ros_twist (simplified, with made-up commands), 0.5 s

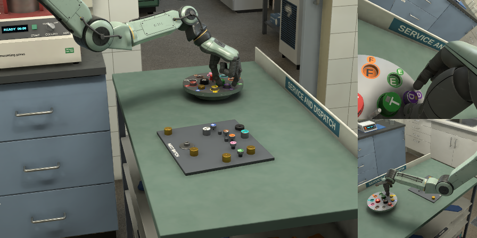R 768 144 948, 5 -3 -100, 86 -50 6, 17, tips 20 31 149, 21 81 150, 8 54 78, -14 51 69. Base. Camera 75 -1654 1640, 25 88 -39, 96 -29 -3

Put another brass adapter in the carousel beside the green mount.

twist: {linear: {x: -0.091, y: -0.072, z: 0.055}, angular: {x: 0.01, y: 0.01, z: 0.07}}
gripper: {position: 0.017}
thumb: {thumb_x: 0.000, thumb_y: 0.000, thumb_z: 0.000}
index: {index_x: 0.000, index_y: 0.002, index_z: 0.000}
middle: {middle_x: -0.001, middle_y: 0.002, middle_z: 0.011}
ring: {ring_x: 0.001, ring_y: -0.005, ring_z: 0.013}
cmd_vel: {linear: {x: 0.000, y: 0.000}, angular: {z: 0.000}}
